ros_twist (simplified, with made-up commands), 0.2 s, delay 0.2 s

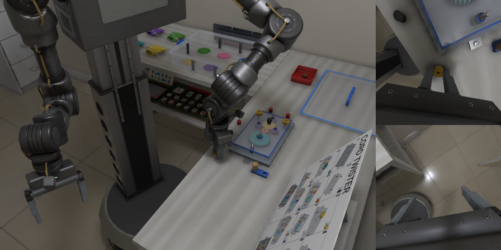R 333 -402 96, 23 -13 -97, -1 -99 13, 110. L 378 104 15, 0 0 -100, 95 -31 0, 24. Base. Camera 953 -413 789, -63 44 -64, 60 80 -4

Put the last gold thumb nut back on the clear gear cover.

right_twist: {linear: {x: 0.000, y: 0.000, z: 0.000}, angular: {x: 0.00, y: 0.00, z: 0.00}}
right_gripper: {position: 0.110}
left_twist: {linear: {x: 0.048, y: 0.070, z: 0.109}, angular: {x: 0.00, y: 0.00, z: 1.46}}
left_gripper: {position: 0.000}
cmd_vel: {linear: {x: 0.000, y: 0.000}, angular: {z: 0.00}}
